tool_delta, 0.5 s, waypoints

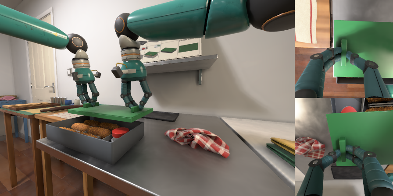R -36 50 341, 9 98 18, -91 1 40, 8, tips 0 -15 145, 12 10 146, -12 10 146. L -251 51 433, 9 98 18, 91 0 -42, 8, tips 0 13 145, 12 -13 146, -12 -12 146. Base. Head 24 4. Camera 159, 0 7 100, 100 0 0

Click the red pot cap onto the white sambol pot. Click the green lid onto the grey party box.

R531502494500500500492t500525487i500483492m500482491 L468499493500500500492t500477488i500518492m500519491 B500500500
